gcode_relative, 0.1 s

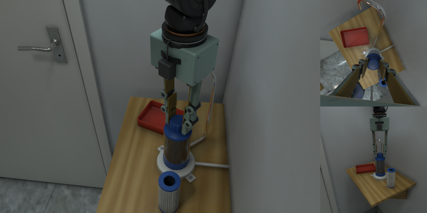R 799 576 195, 0 0 -100, 81 -58 0, 42. Camera 812 84 711, -9 72 -69, 99 12 0

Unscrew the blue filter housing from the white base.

G91 G1 X-0.1 Y-0.8 Z0.1 A0.0 B0.0 C8.6 S30.7
